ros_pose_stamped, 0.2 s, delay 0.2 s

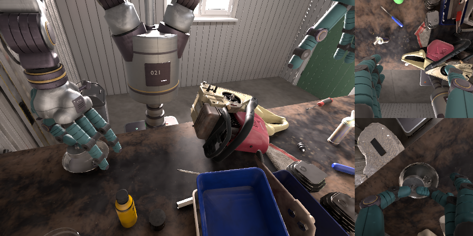R 626 -376 83, 0 0 -100, 57 82 0, 13, tips 0 -23 209, 37 125 232, 0 18 211, -37 124 232. L 727 423 365, 0 0 -100, 0 -100 0, 202, tips 0 120 232, 37 -117 235, 0 -117 234, -37 -117 234. Camera 1110 -194 533, -75 26 -61, 30 95 4
right_pose: {position: {x: 0.6261, y: -0.3758, z: 0.0833}, orientation: {x: 0.297, y: 0.955, z: 0.000, w: 0.002}}
right_gripper: {position: 0.0130}
right_thumb: {thumb_x: 0.0000, thumb_y: -0.0231, thumb_z: 0.2085}
right_index: {index_x: 0.0368, index_y: 0.1252, index_z: 0.2317}
right_middle: {middle_x: 0.0000, middle_y: 0.0182, middle_z: 0.2109}
right_ring: {ring_x: -0.0368, ring_y: 0.1244, ring_z: 0.2318}
left_pose: {position: {x: 0.7270, y: 0.4226, z: 0.3645}, orientation: {x: 1.000, y: 0.000, z: -0.001, w: 0.000}}
left_gripper: {position: 0.2017}
left_thumb: {thumb_x: 0.0000, thumb_y: 0.1196, thumb_z: 0.2318}
left_index: {index_x: 0.0368, index_y: -0.1169, index_z: 0.2345}
left_middle: {middle_x: 0.0000, middle_y: -0.1169, middle_z: 0.2345}
left_ring: {ring_x: -0.0368, ring_y: -0.1169, ring_z: 0.2345}

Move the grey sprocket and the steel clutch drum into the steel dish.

right_pose: {position: {x: 0.6244, y: -0.3777, z: 0.0530}, orientation: {x: 0.297, y: 0.955, z: 0.000, w: 0.002}}
right_gripper: {position: 0.0000}
right_thumb: {thumb_x: 0.0000, thumb_y: -0.0151, thumb_z: 0.2035}
right_index: {index_x: 0.0369, index_y: 0.1248, index_z: 0.2319}
right_middle: {middle_x: 0.0000, middle_y: 0.0053, middle_z: 0.2039}
right_ring: {ring_x: -0.0369, ring_y: 0.1245, ring_z: 0.2317}
left_pose: {position: {x: 0.7269, y: 0.4226, z: 0.3646}, orientation: {x: 1.000, y: 0.000, z: -0.001, w: 0.001}}
left_thumb: {thumb_x: 0.0000, thumb_y: 0.1196, thumb_z: 0.2317}
